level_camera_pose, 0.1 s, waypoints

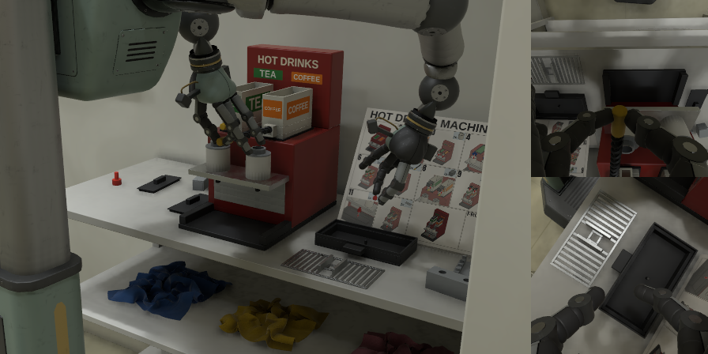R 244 424 1249, -41 91 4, -8 -8 99, 28, tips 0 -24 144, 23 102 129, 0 22 146, -23 103 129. L -84 311 1241, 16 97 20, -80 0 60, 8, tips 0 13 144, 23 -86 142, 0 -12 146, -23 -82 144. Base. Camera 576, 0 30 95, 100 -2 0
R561606562459591504492492599028t500500500i500500500m500500500r500500500 L479578560516597520420500560008t500500500i500500500m500500500r500500500 B500500500

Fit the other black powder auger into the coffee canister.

R561606562459591503491492599029 L479576563514597522415500553000t500468479m500545465r500499500 B500499500
